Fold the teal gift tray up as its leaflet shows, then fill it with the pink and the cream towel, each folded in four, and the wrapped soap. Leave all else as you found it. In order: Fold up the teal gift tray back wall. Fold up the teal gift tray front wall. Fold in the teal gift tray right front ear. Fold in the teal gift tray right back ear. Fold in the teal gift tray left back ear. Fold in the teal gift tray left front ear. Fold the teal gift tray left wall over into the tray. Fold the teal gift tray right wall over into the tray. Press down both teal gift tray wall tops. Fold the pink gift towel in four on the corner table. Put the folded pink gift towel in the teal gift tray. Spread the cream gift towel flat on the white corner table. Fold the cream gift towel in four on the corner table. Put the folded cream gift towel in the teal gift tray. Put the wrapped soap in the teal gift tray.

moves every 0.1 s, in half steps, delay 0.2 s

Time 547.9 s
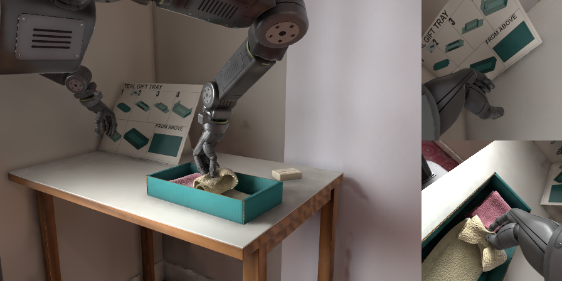C512 R500572481533590473431543558000t514539602i518552606m501549605r490543602l477545592e530481425 L411559562496600493450491414043t512488605i518433605m503432605r489432602l476431592e339476520

R520504480491500489500m503487493l500499500
R520502480
R518502481496500495500
R518502481m504488494
R518502481498500496500
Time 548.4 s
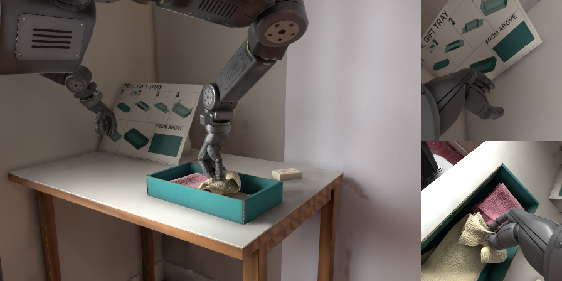C512 R504573477539586467434551555000t515538602i518552606m500547604r490542602l477544592e530480425 L411559562496600493450491414043t512488605i518433605m503432605r489432602l476431592e339476520

R519502483
R517502484i497471485
R514502487
R510500489
R507500490
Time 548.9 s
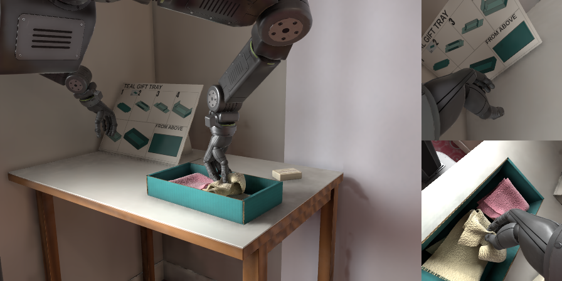C512 R508573474540585466435553555000t515538602i519552606m503547605r490542602l477544592e531480423 L411559562496600493450491414043t512488605i518433605m503432605r489432602l476431592e339476520

hold
R502500495
hold
hold
hold
